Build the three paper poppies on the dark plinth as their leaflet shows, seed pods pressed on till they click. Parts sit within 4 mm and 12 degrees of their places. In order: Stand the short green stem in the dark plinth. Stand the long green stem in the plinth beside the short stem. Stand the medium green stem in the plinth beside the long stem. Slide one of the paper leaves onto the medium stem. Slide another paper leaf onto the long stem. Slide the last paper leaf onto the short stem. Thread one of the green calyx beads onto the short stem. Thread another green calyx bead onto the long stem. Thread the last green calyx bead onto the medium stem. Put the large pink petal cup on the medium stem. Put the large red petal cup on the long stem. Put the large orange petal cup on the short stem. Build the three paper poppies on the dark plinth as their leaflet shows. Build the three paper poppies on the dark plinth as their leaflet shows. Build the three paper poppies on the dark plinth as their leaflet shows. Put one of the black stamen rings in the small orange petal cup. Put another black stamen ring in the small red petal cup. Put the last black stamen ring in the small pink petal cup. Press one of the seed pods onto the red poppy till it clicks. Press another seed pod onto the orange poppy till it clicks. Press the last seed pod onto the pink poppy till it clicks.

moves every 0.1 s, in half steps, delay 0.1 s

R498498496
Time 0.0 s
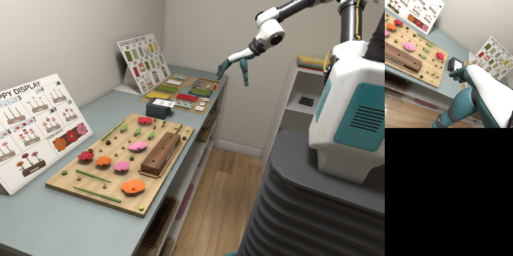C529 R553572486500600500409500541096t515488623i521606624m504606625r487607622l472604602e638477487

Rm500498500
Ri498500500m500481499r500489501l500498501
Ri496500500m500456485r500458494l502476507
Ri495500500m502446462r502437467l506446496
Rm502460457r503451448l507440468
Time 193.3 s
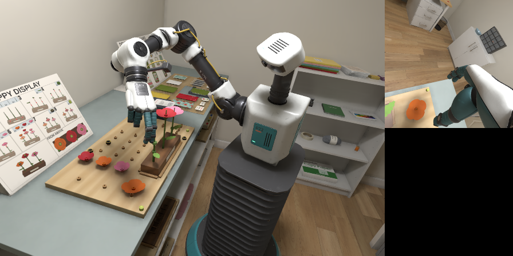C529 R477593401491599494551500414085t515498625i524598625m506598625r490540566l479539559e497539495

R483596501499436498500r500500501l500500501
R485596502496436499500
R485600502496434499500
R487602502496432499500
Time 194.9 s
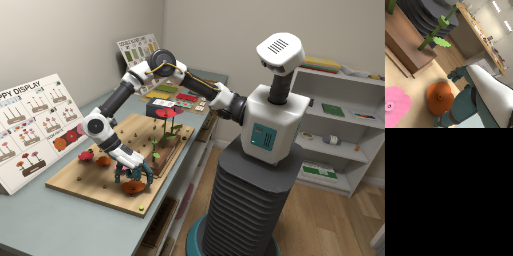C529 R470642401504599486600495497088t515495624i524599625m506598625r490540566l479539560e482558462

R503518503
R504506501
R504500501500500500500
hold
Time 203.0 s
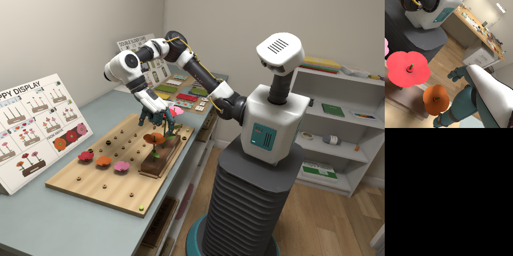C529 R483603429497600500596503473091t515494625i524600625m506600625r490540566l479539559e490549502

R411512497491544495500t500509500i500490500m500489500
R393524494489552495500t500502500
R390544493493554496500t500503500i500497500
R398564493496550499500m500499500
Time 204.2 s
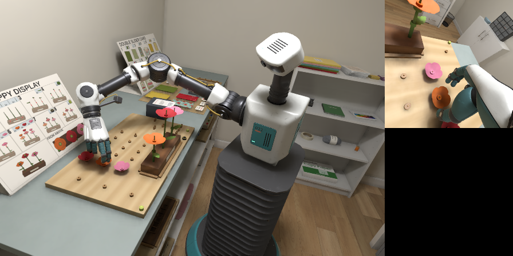C529 R436638428500600500550500413059t515510625i524584626m506584625r490540566l479539559e478571499

hold
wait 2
R504496499
hold
R504496499
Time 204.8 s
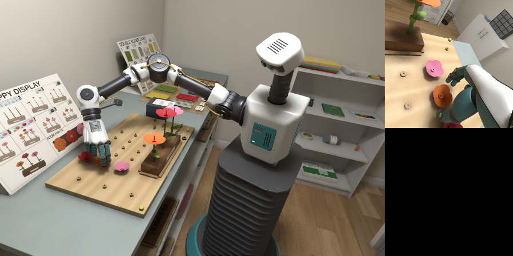C529 R436639428500600500549500413062t515508625i524585626m506585626r490540566l479539559e477572499

hold
hold
hold
R506510502
R506524500
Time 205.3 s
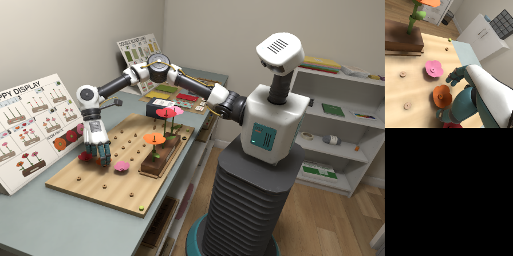C529 R436639428500600500549500413062t515508625i524585626m506585626r490540566l479539559e477572499

R504526501
R502516501
R504506501
hold
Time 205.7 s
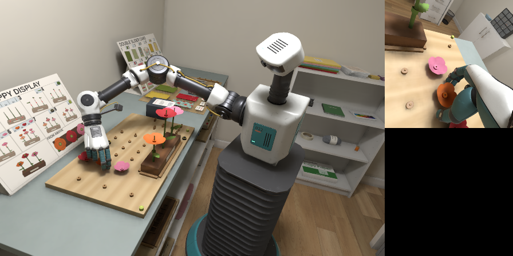C529 R436645428500600500549500413062t515508625i524585626m506585626r490540566l479539559e477573498

hold
hold
Rt500503500i500495500m500495500
hold
Rm500494500
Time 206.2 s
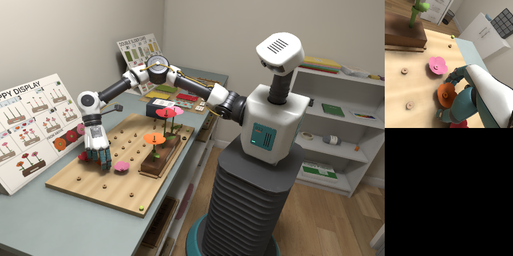C529 R436645428500600500549500413058t515509625i524583626m506583626r490540566l479539559e477574498

R504496501t500503500i500496500
hold
Rt500503500
Rt500500499
Rt500502499i500498499m500498499r500501499l500500499
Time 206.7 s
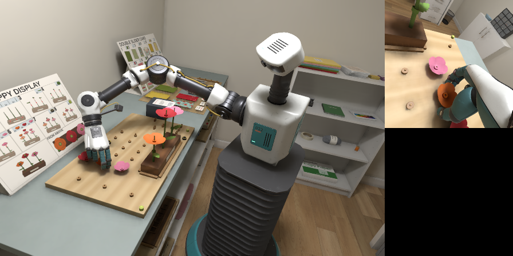C529 R436645428500600500549500413050t515513625i524578626m506578626r490540566l479539559e477574498

Rt500502500i500500499m500500499r500500501l500500501
Ri500501500l500500501
Rm500501500
hold
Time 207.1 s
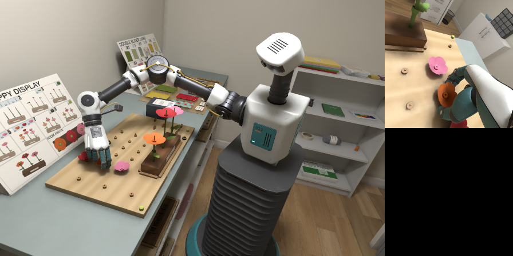C529 R436645428500600500549500413048t515515624i524578625m506578625r490540566l478539560e477574498

hold
hold
hold
hold
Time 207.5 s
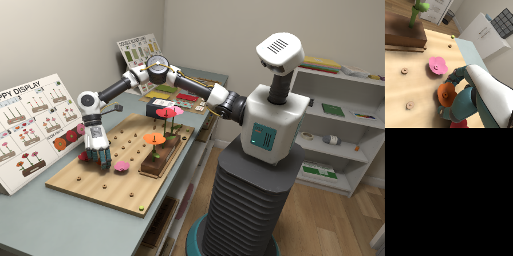C529 R436645428500600500549500413048t515515625i524578625m506578625r490540567l478539560e477574498

hold
hold
R504476501
R506454500
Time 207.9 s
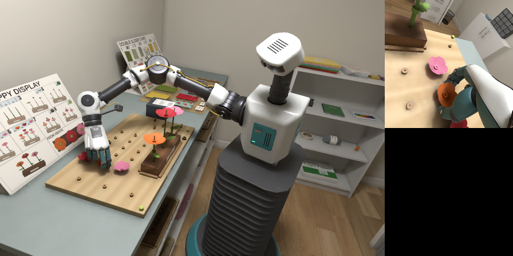C529 R436645428500600500549500413048t515515625i524578625m506578625r490540567l478539560e477574498

R517444490498496499500
R529448479498492499500
R534462475498490499500
R532478476498490499500
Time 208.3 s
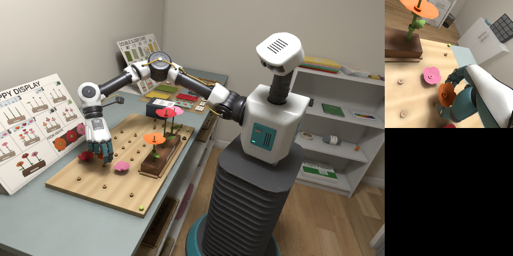C529 R440634425500600499552499415048t515515625i524578625m506578625r490540567l478539560e478570499

R520490487
hold
R504496501
hold
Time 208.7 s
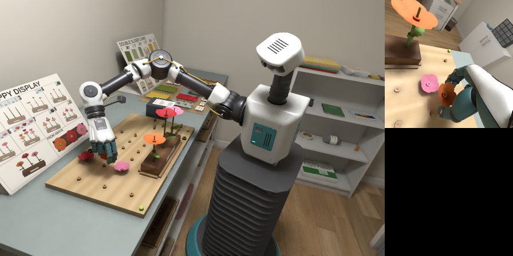C529 R443633423500600498555499417048t515515625i524578625m506578625r490540567l478539560e479568498

hold
B500501499
B501502497
B502503495
B502505492
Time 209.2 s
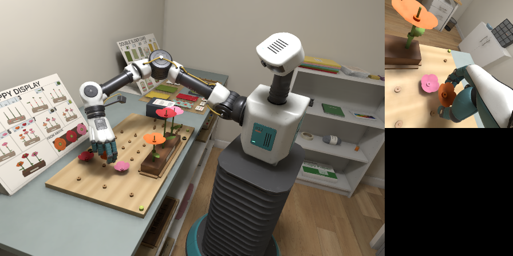C529 R443633423500600498555498416048t515515625i524578625m506578625r490540567l478539560e479568498

B502506490
B503507488
B503508486
B504509485
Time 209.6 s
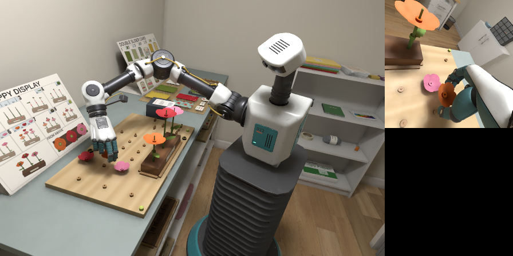C529 R443633425500600498552498415048t515515625i524578625m506578625r490540567l478539560e481568499

B504509485
B504509484
B504510484
B504510483
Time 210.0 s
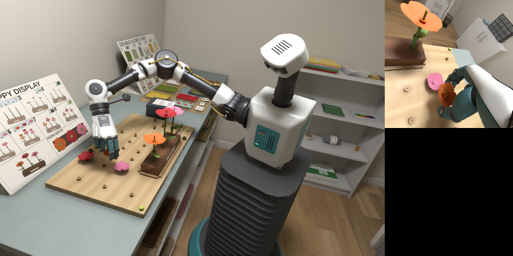C529 R444633429500600498549498413048t515515625i524578625m506578625r490540567l478539560e485568501

B504509484
B504509485
B503508486
B503507488
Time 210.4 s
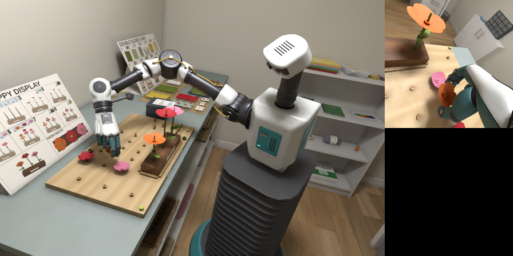C529 R445633433500600498544498410048t515515625i524578625m506578625r490540567l478539560e489568503

B503506490
B502505492
B501503494
B501502497
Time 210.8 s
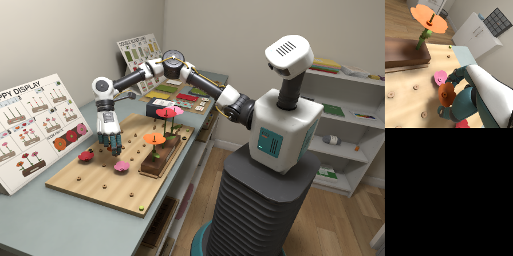C529 R445633435500600498541498409048t515515625i524578625m506578625r490540567l478539560e492568504

hold
B500501498
B500501497
B501503496
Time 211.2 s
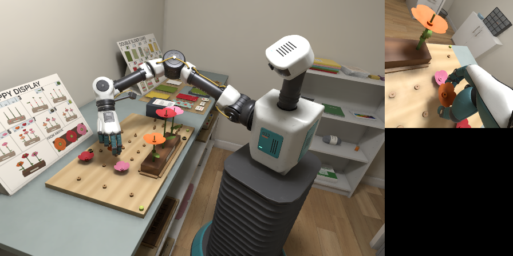C529 R445633436500600498541498409048t515515625i524578625m506578625r490540567l478539560e493568504

B502504494
B502505492
B502505491
B502506490
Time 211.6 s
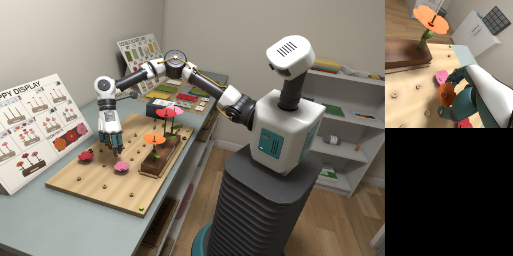C529 R446633437500600498539498408048t515515625i524578625m506578625r490540567l478539560e494568504

B503507488
B503508487
B504508486
B504509485
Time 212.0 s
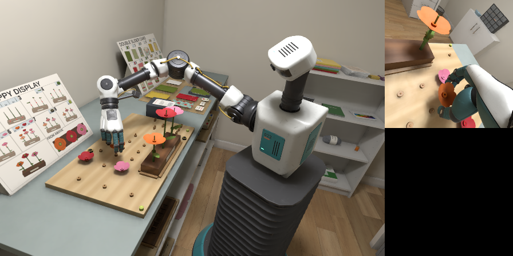C529 R447633440500600498536498407048t515515625i524578625m506578625r490540567l478539560e497568506

B504509484
B504509484
B504510483
B504510483
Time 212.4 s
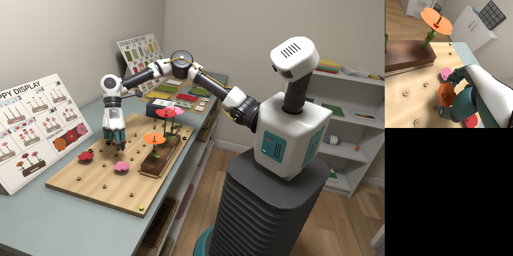C529 R448633443500600498532498405048t515515625i524578625m506578625r490540567l478539560e502568507

B504510483
B504510483
B504510483
B504510484
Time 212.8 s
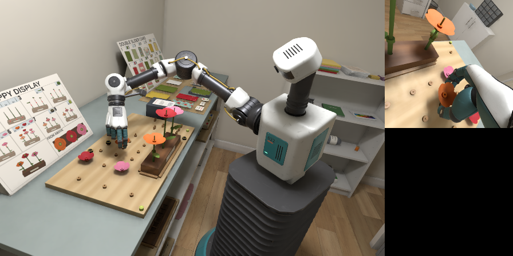C529 R449633447500600498527498404048t515515625i524578625m506578625r490540567l478539560e506568508

B504509485
B504509485
B504508486
B503507487
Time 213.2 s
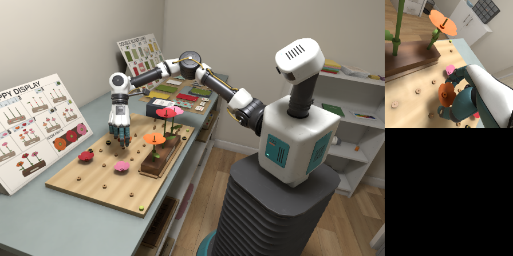C529 R451633451500600498522498403048t515515625i524578625m506578625r490540567l478539560e511568509

B503506489
B502506490
B502505491
B502505493
